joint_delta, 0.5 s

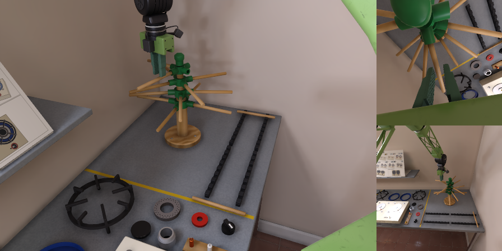R joints -12 45 97 0 39 80, 883 171 307, 0 0 -100, -93 -37 0, 21. Torso joints 871. Base. Camera 24 465 688, 76 -35 -54, -43 -90 -3

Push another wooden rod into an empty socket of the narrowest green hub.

R559464560489480190500 B500500500
